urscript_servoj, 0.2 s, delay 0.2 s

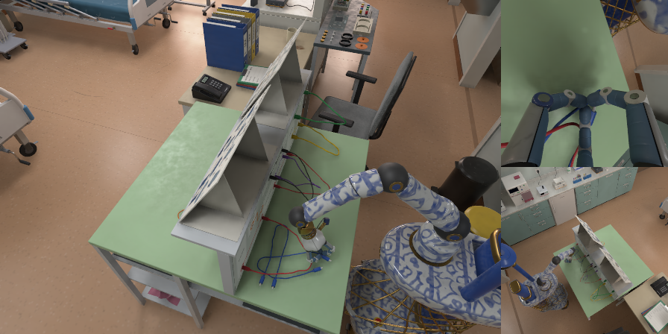R joints -7 47 15 85 -3 76 -101, 453 153 30, -47 -2 -88, -48 85 24, 5, tips 0 -4 133, 11 6 130, -12 8 132. Torso joints 468. Base. Camera 537 767 1185, 22 -62 -75, -94 -33 0
servoj([-0.1253, 0.8166, 0.2657, 1.4866, -0.0491, 1.3275, -1.7593])
rq_move(245)
set_thumb([0.000, -0.004, 0.133])
set_index([0.011, 0.006, 0.130])
set_middle([-0.012, 0.008, 0.132])
set_torso([0.468])
set_base([0.000, 0.000, 0.0000])

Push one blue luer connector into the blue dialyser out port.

servoj([-0.1218, 0.8146, 0.2726, 1.4907, -0.0631, 1.3372, -1.7898])
rq_move(255)
set_thumb([0.000, -0.001, 0.130])
set_index([0.010, 0.006, 0.129])
set_middle([-0.007, 0.005, 0.129])
set_base([0.000, 0.000, 0.0001])
